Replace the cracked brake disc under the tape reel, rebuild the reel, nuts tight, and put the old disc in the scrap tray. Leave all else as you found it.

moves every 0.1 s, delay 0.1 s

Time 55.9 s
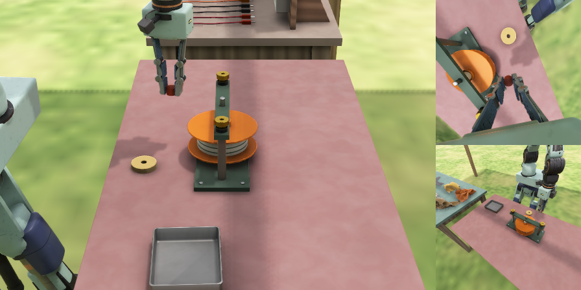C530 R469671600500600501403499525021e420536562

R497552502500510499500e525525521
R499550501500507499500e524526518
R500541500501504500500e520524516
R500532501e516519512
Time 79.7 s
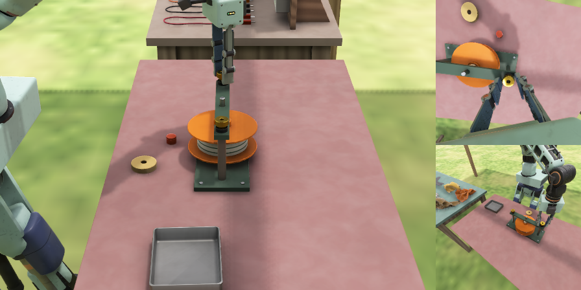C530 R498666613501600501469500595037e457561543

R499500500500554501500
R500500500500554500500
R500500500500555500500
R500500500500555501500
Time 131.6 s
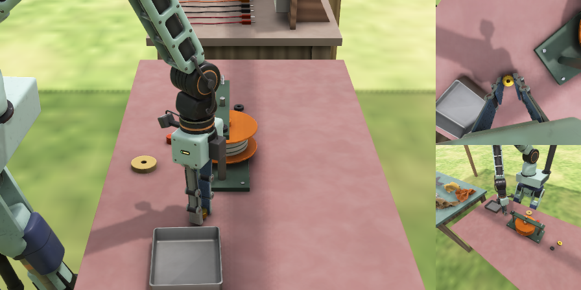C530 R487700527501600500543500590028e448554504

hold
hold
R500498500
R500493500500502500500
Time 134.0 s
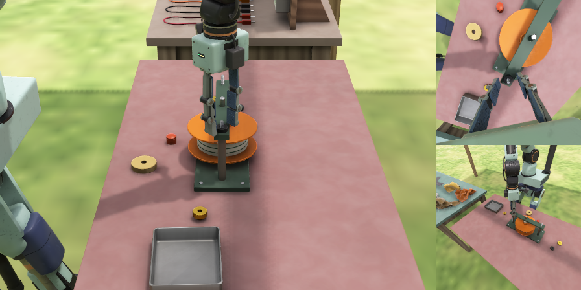C530 R497668558500600500574500568046e440543519

R500500500500500500460
R500500500500500500460
R500500500500500500460
R500500500500500500466
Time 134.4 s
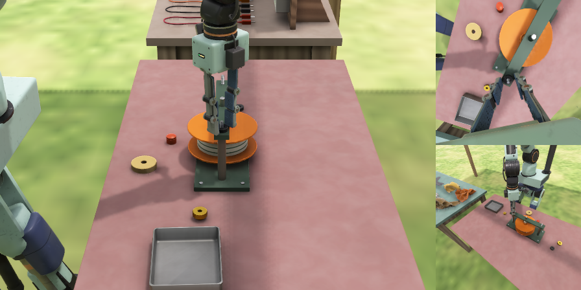C530 R497668558500600500574500568027e441543519

hold
hold
hold
hold
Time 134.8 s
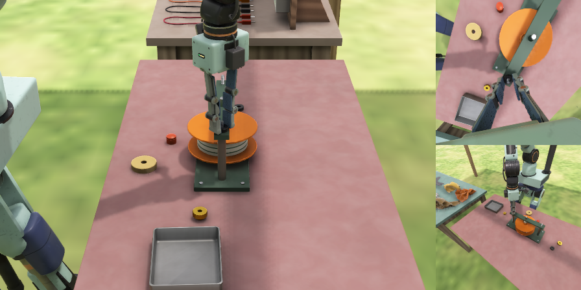C530 R497668558500600500574500568023e441543519

R500493500500502500500
R500485499500504500500
R500477498500506500500
R501475496500507500500
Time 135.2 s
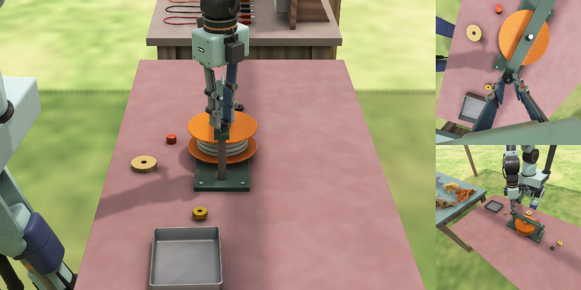C530 R497664558501600500576500565023e439542519

R503485487500508500500
R507497477500508500500
R511506465500508500500
R512513457500508500500
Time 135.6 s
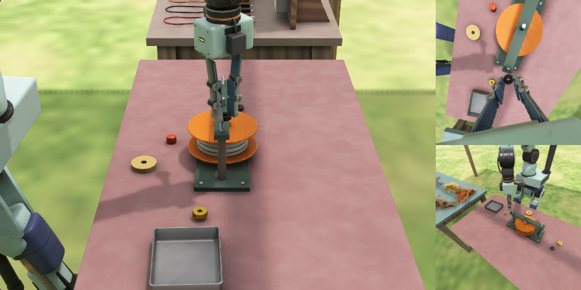C530 R500659551501600500583500555023e435539518

R512524456500508500500
R511534460500508500500
R510542469499509500500
R507546477499508499500
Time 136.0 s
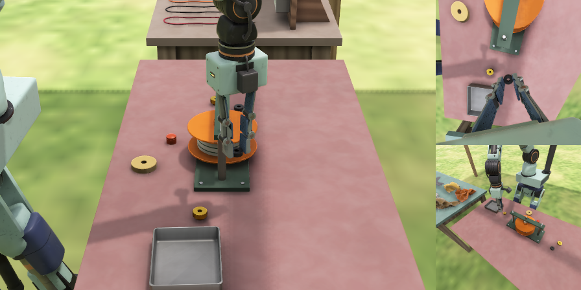C530 R505671533500600500590500544023e439544511

R504549486499506499500
R502548492500505499500
R502543496
R501533499
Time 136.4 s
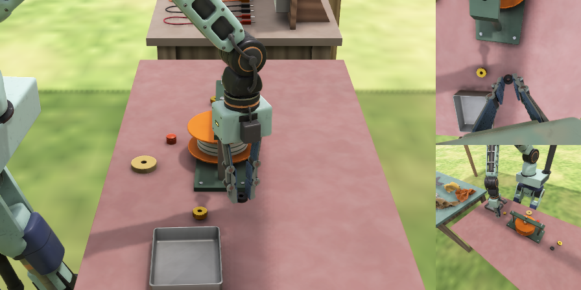C530 R507692527500600500593500536023e450555508

R500522500
R500512500
R500505501
hold
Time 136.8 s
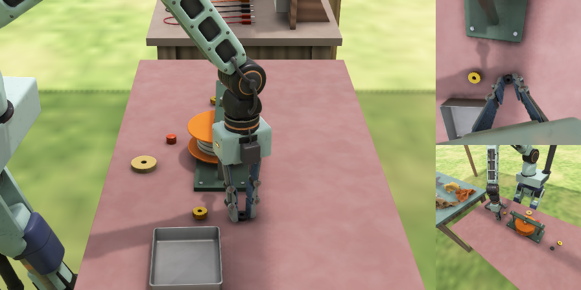C530 R507700527501600499593500536023e455561509

R500501500
hold
R500501500500500500518
R500500500
R500499500500500500521
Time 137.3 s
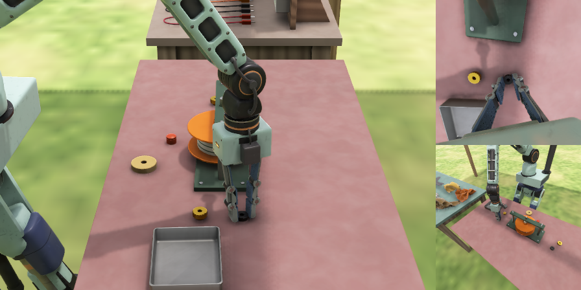C530 R507700527501600499593500536025e455561509

hold
hold
hold
R500499500
R500493500500502500500
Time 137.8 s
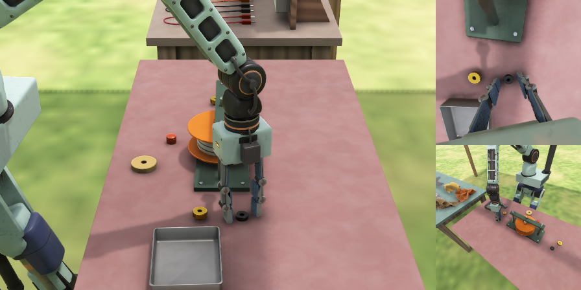C530 R507700527501600499593500536046e455561509

R499485501500504500507
R499472502500505500500
R500460504500506500500
R498453510500507501500
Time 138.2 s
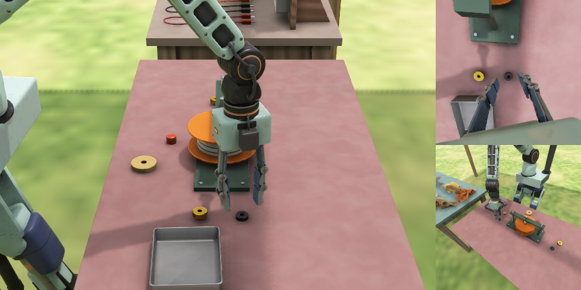C530 R507691528501600499595499530053e452557509

R497451517500507501500
R496454525500507500500
R496459531500507500500
R495465538500507501500
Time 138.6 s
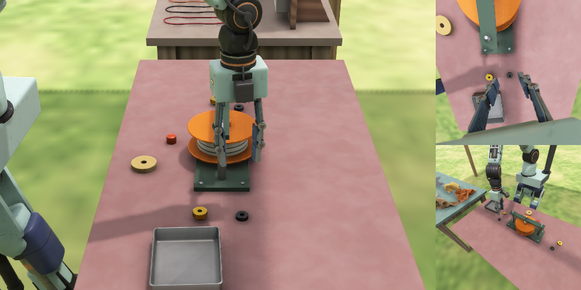C530 R505671536501600499598499520053e442545514

R494472544500507501500e491490517
R494480548501507501500
R493484550501507500500
R493490551500507500500
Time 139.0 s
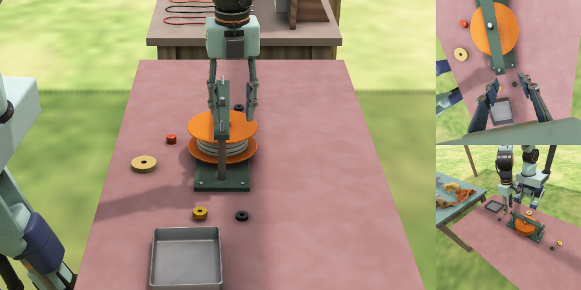C530 R502659555500600499600500509053e437540522

R493494551500506500500
R493499551501505501500
R494504546501504501500
R496512533
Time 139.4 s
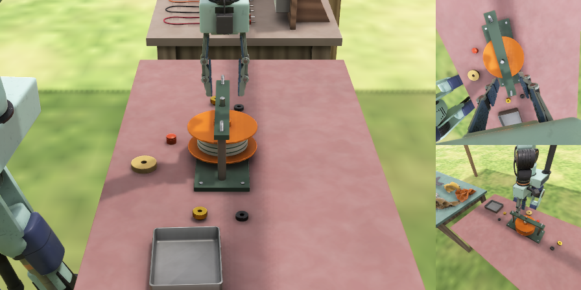C530 R499657577500600499600500500053e438540532

R497518521500501500500
R499525510
R500528503
R500522499
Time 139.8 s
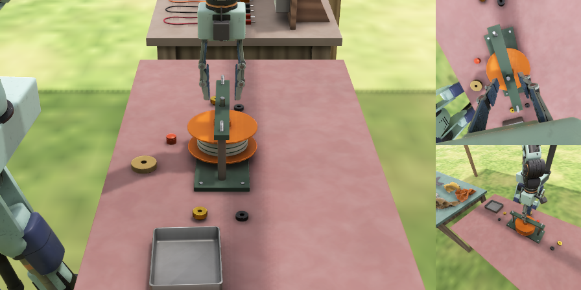C530 R498666585500600498600500499053e443545538

R500514499
R500505500
R500502500
hold
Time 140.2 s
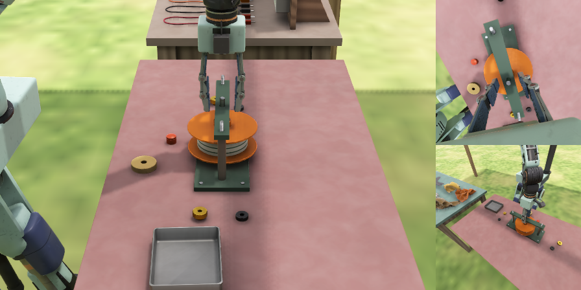C530 R498671585500600499600500499053e446547539

R500500500500500500460
R500500500500500500460
R500500500500500500460
R500500500500500500460
R500500500500500500469
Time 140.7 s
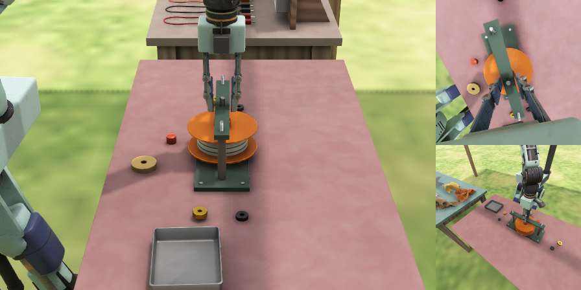C530 R498671585500600499600500499030e446547539

hold
hold
hold
hold
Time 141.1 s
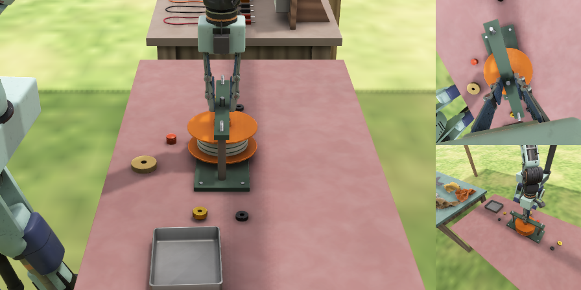C530 R498671585500600499600500499030e446547539

hold
R500493500
R500485500
R500475500
R501470501
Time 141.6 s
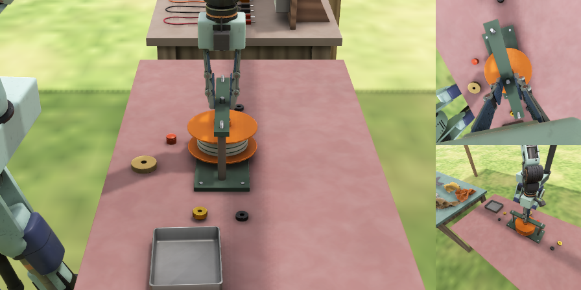C530 R498669585500600499600500499030e444546539

R505476502
R512486505
R524496510
R534503515
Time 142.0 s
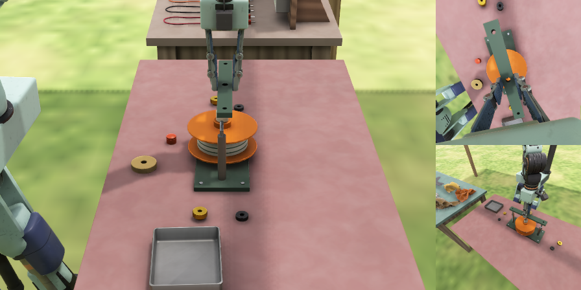C530 R500659586500600499600500499030e442544538

R540511517
R542518517501500499500
R539526516
R533534514
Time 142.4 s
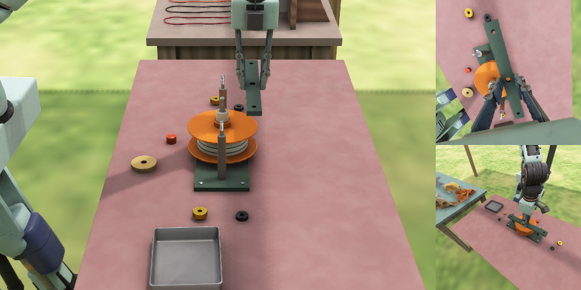C530 R516663593499600499600501499030e454557544

R526541511
R520545508
R513547505
R508546503
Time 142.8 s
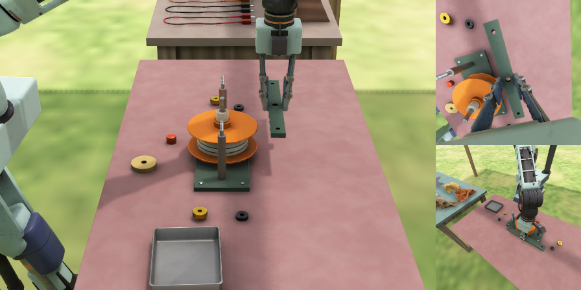C530 R528680598499600499600501499030e464575551

R504538501
R501529500
R499519500
R499511500
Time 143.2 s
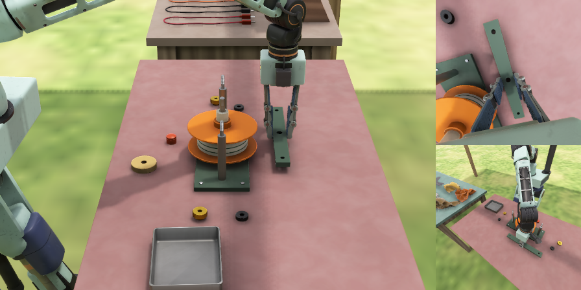C530 R530698599500600499600500499030e467586554

R500504500
hold
hold
R500500500500500500518
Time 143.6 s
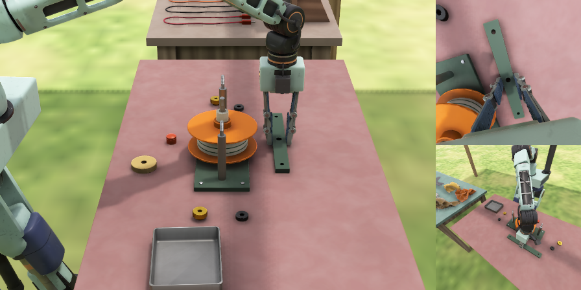C530 R530701599500600499600500499030e468588555

R500500500500500500523
hold
R500499500
hold
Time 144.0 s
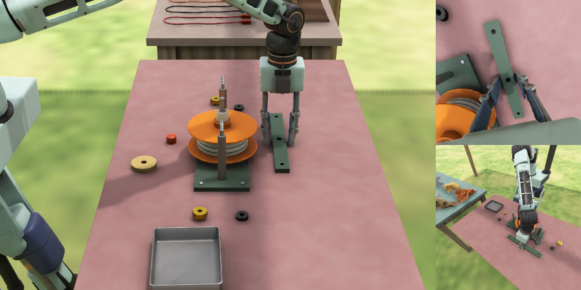C530 R530701599500600499600500499049e468588555

R500499500
R500494500
R500485500500500500494
R499471500
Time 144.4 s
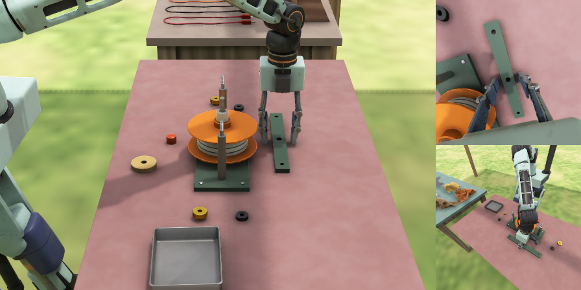C530 R530699599500600499600500499053e468587555

R498459500
R498452499
R497449498
R494449498
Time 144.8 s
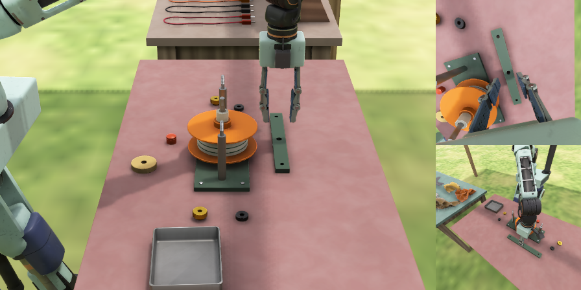C530 R530683599500600499600500499047e464577553

R491450497
R486455494
R481466492e484472485
R472480489
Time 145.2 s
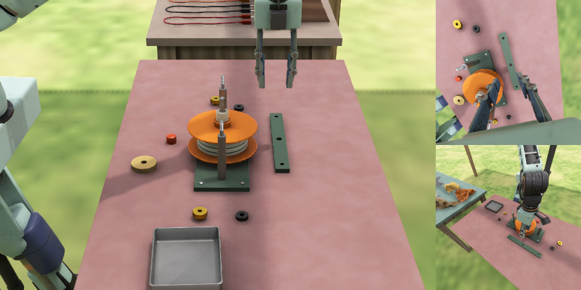C530 R526662597501600499600499499047e458564549

R465493485
R458500483
R455502482
R460506484
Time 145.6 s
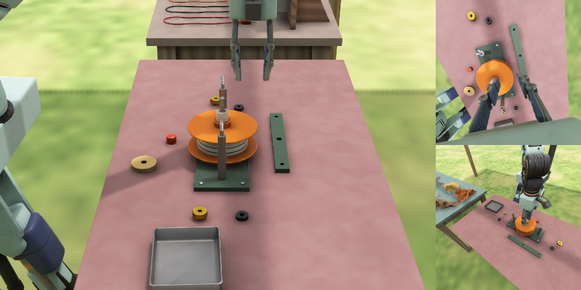C530 R511657591501600499600499499047e448550541

R468512487
R482522493
R494529497
R499533500
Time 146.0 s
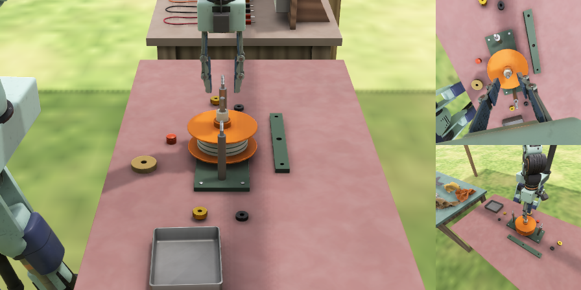C530 R498662585501600499600499499047e441543538

R501531500
R501523500
R500514500
hold
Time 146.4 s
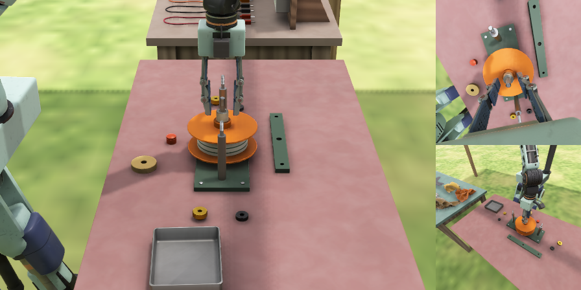C530 R498675585500600499600500499047e447549540

R500501500
hold
R500500500500500500460
R500500500500500500460
R500500500500500500460
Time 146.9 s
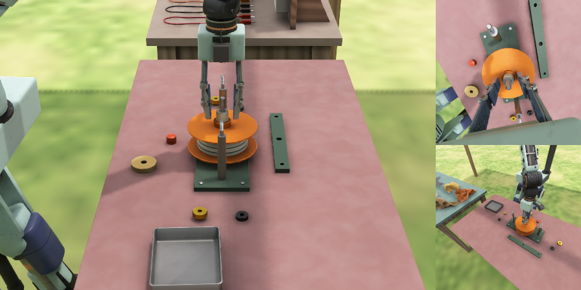C530 R497676585500600499600500499047e448549540

R500500500500500500460
hold
hold
hold
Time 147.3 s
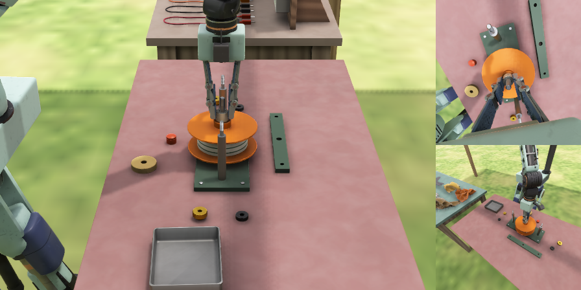C530 R497676585500600499600500499025e448549540

hold
hold
hold
R500493500
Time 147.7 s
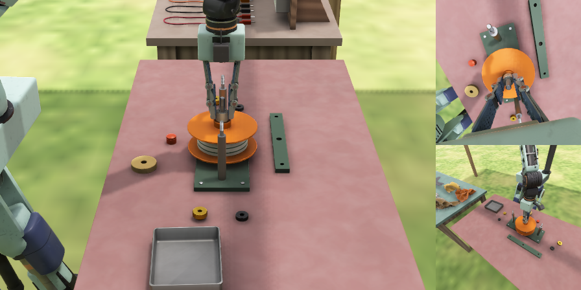C530 R497676585500600499600500499024e448549540

R500484500
R500471500
R499463500
R498464501
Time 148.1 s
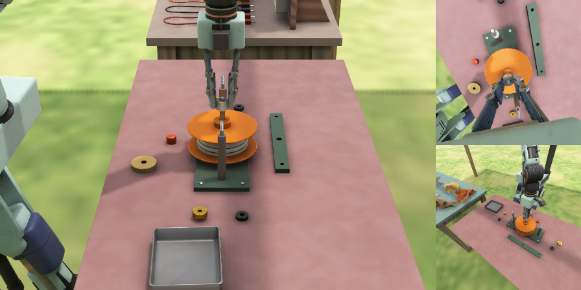C530 R497667585500600499600500499024e445546539

R494474503
R486485509
R476496515
R465500521
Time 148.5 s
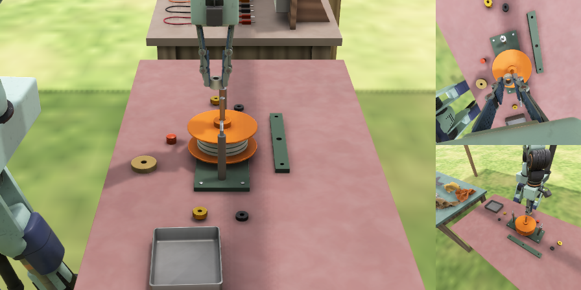C530 R493657588500600499600500499024e438541538

R457500525
R454500527
R454501527
R455502526
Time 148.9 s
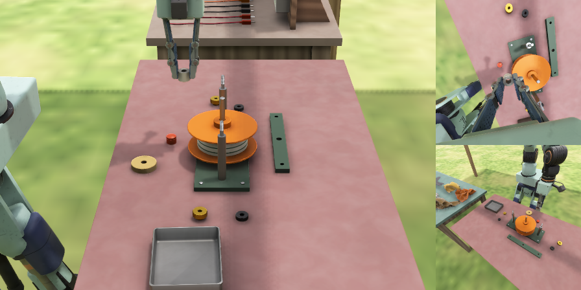C530 R474658598501600499600499499024e430536543

R458506525
R466521520
R474537516
R483547511
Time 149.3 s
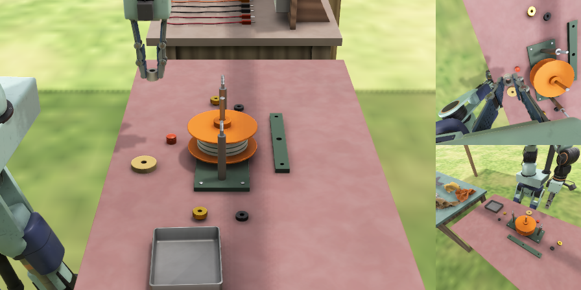C530 R457664608500600498600500499024e426535549

R490551506
R495551503
R497550502
R499543501
